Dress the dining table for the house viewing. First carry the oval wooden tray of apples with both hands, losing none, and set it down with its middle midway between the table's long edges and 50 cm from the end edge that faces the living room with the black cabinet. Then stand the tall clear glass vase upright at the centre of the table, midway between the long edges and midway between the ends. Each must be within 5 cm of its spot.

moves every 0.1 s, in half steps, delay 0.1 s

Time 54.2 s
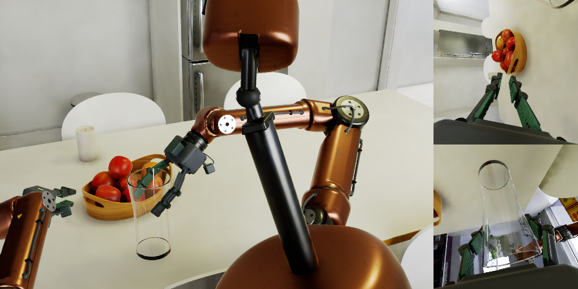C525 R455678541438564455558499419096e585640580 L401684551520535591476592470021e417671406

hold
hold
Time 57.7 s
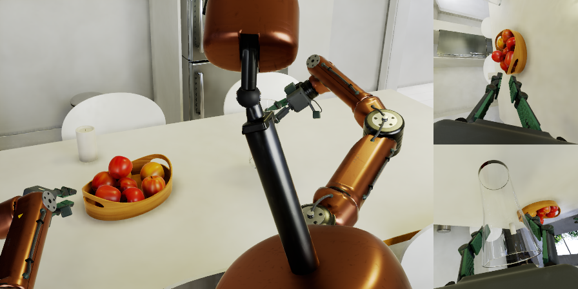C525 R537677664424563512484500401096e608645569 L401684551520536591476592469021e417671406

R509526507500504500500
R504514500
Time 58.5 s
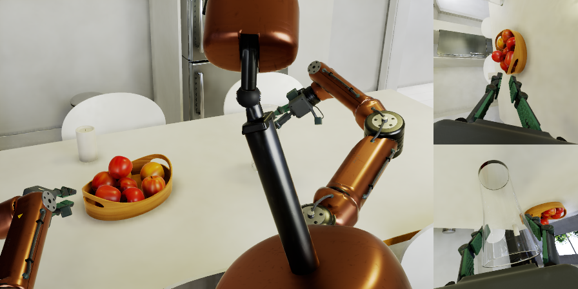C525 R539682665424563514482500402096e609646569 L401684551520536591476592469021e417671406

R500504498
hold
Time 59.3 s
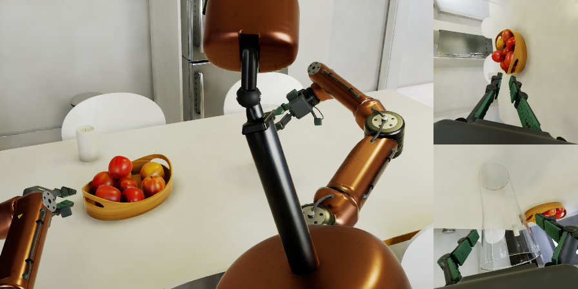C525 R539683665424563514482500402137e609646569 L401684551520535591476592470021e417671406

R514488497
R530474495
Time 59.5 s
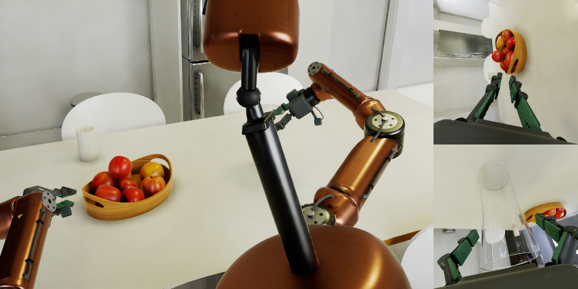C525 R539683665424563514482500402137e609646569 L401684551520535591476592470021e417671406

R553454491
R573436487
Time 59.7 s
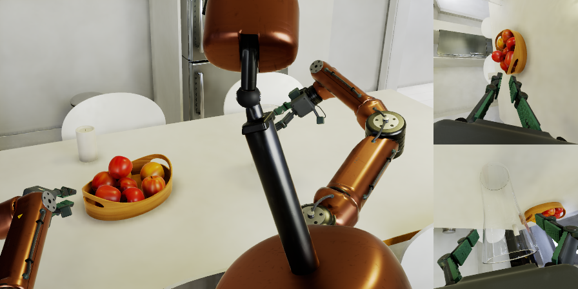C525 R542681665424563514482500402137e609646568 L401684551520535591476592470021e417671406

R587426483
R591422483
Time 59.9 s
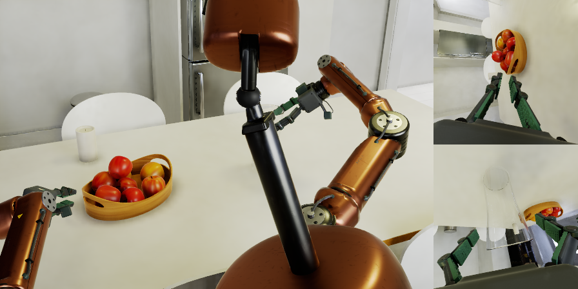C525 R548675664424564514482500402137e611646567 L401684551520535591476592470021e417671406

R593424483
R587426483
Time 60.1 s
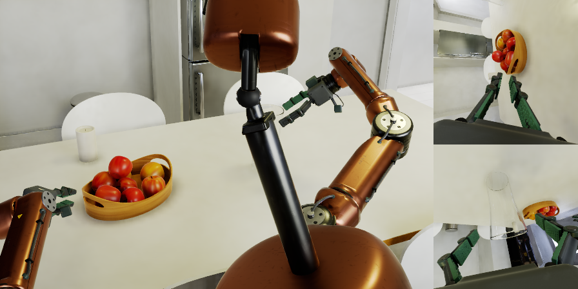C525 R554671662424563514481500402137e612645566 L401684551520535591476592470021e417671406

R569440485
R549458489
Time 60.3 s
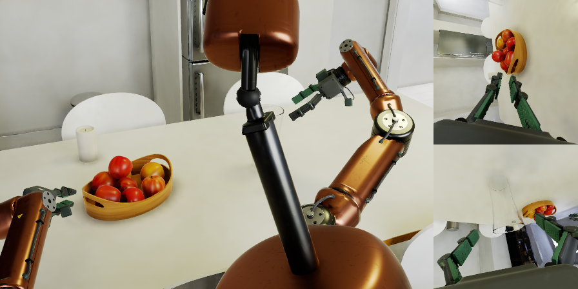C525 R563663661424563514481500402137e612644565 L401684551520535591476592470021e417671406

R526476495
hold
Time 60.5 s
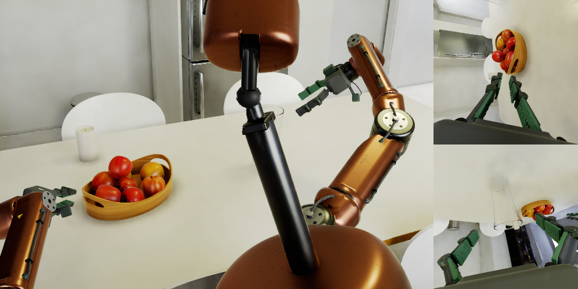C525 R567660660424563514481500402137e612643565 L401684551520535591476592470021e417671406

hold
hold
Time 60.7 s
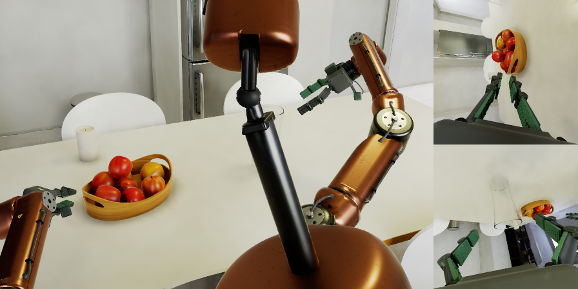C525 R567659660424563514482500402137e611643565 L401684551520535591476592470021e417671406

hold
hold
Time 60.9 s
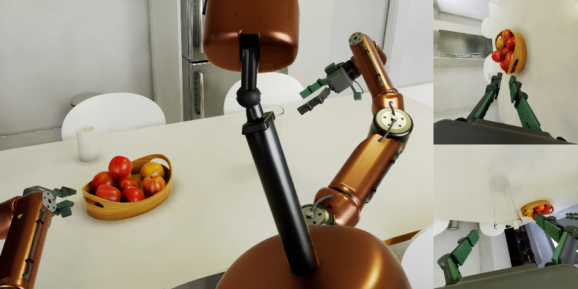C525 R567659660424563514482500402137e611643565 L401684551520535591476592470021e417671406

hold
hold
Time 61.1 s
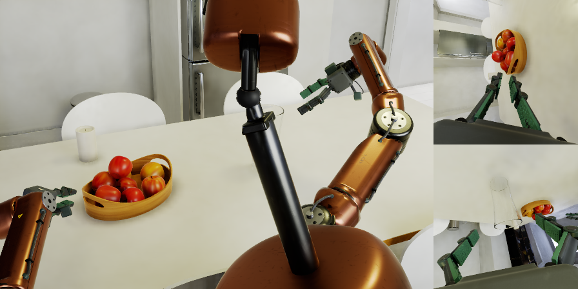C525 R567659660424563514482500402137e611643565 L401684551520535591476592470021e417671406

hold
hold
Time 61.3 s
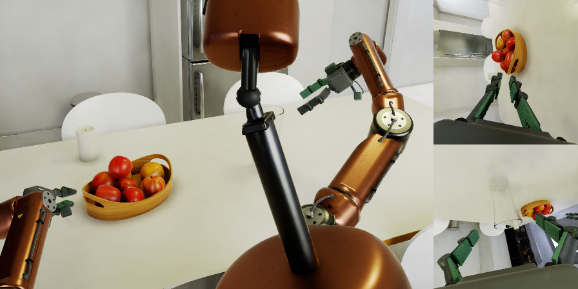C525 R567659660424563514482500402137e611643565 L401684551520535591476592470021e417671406

hold
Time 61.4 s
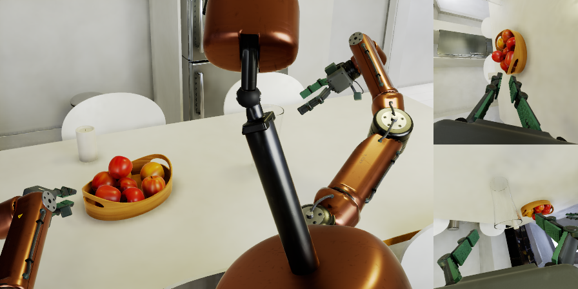C525 R567659660424563514482500402137e611643565 L401684551520535591476592470021e417671406

R502498498
done
